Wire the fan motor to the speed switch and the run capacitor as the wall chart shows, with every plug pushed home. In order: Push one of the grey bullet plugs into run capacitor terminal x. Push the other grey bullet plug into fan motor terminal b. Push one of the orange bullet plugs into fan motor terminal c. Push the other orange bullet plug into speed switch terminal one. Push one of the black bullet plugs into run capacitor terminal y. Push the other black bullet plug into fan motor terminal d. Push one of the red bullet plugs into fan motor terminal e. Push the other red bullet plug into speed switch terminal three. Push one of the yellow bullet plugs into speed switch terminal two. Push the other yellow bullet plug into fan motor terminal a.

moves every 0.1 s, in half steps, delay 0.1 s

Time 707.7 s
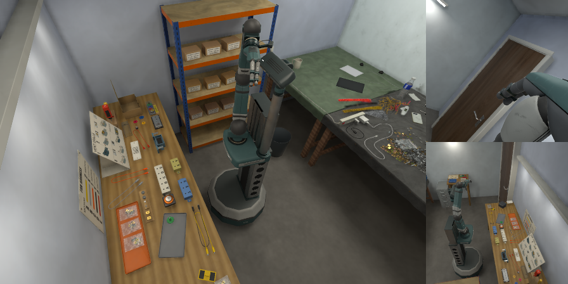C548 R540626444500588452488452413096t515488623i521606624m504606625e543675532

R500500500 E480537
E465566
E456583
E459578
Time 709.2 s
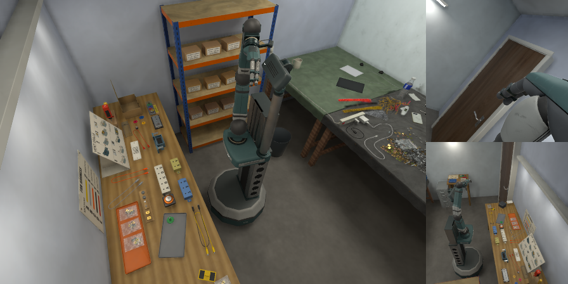C548 R540624444500588452488452413096t515488623i521606624m504606625e543673532

R500462500e500462500
R500454500e499456494
R500446500e498454484
R500448500e498454484
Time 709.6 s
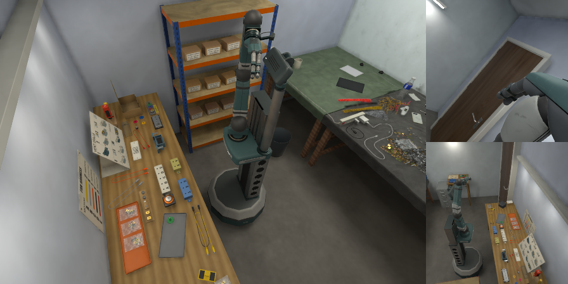C548 R540614445500588452488452413096t515488623i521606624m504606625e543665530

R500454500e499456494
R500458500e500458500
R500460502e501458504
R500460500e500458502
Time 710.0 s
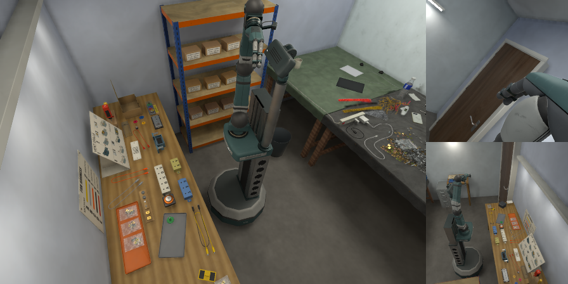C548 R540605444500588452488452413096t515488623i521606624m504606625e543655529

R500460500e500458504
R500458500e500458502
R500456500e500458500
R500456500e500458500
